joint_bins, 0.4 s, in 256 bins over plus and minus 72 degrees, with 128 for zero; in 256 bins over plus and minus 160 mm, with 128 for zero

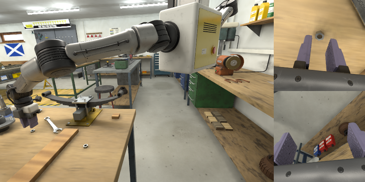R joints 20 125 -22 139 114 -67 31, 275 -415 336, 0 0 -100, 0 -100 0, 94. L joints 63 72 -89 59 96 -65 -66, 449 684 45, 0 0 -100, -79 -62 0, 28. Torso joints 441. Base. Camera -347 710 383, 70 -65 -30, -69 -72 -4

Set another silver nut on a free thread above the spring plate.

128 128 128 128 128 128 128 255 123 124 129 121 131 132 124 76 128 128 128 128
